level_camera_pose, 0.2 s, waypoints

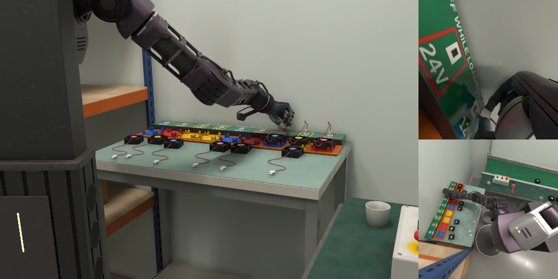R 250 346 1425, 59 78 -17, 42 -12 90, 4, tips 15 26 90, 16 47 92, 5 37 55, -8 35 49, -18 34 44. Base. Camera 379, -1 25 97, 100 3 0
R562586606559578483542488590004t500500500i500500500m500500500r500500500l500500500 B500500500

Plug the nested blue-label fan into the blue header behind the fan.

R562587607559579483542488590000t500503499i501496498l500500501
